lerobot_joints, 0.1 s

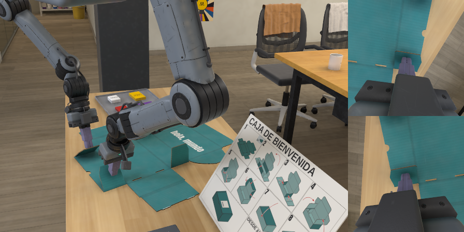R joints 3 29 -87 94 -2 -44 8, 93 8 51, 6 37 -93, 99 -15 0, 0. L joints -4 53 -67 99 -25 -24 -5, 120 200 53, -6 -37 -93, -99 14 0, 0. Torso joints 673. Base. Camera -457 -859 706, 62 66 -42, 74 -68 2
{"right_j1.pos": 2.6, "right_j2.pos": 28.8, "right_j3.pos": -87.0, "right_j4.pos": 93.9, "right_j5.pos": -2.0, "right_j6.pos": -43.6, "right_j7.pos": 8.1, "right_grip.pos": 0, "left_j1.pos": -3.8, "left_j2.pos": 52.9, "left_j3.pos": -66.6, "left_j4.pos": 99.0, "left_j5.pos": -24.5, "left_j6.pos": -23.9, "left_j7.pos": -5.2, "left_grip.pos": 0, "t1.pos": 673.5, "forward.pos": 0.0, "left.pos": 0.0, "turn_left.pos": 0.0}

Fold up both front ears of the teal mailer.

{"right_j1.pos": 3.3, "right_j2.pos": 23.1, "right_j3.pos": -86.4, "right_j4.pos": 88.6, "right_j5.pos": -5.2, "right_j6.pos": -51.4, "right_j7.pos": 10.1, "right_grip.pos": 0, "left_j1.pos": -3.4, "left_j2.pos": 48.4, "left_j3.pos": -68.2, "left_j4.pos": 97.3, "left_j5.pos": -22.3, "left_j6.pos": -34.2, "left_j7.pos": -6.2, "left_grip.pos": 5, "t1.pos": 673.3, "forward.pos": -0.2, "left.pos": 0.0, "turn_left.pos": 0.0}
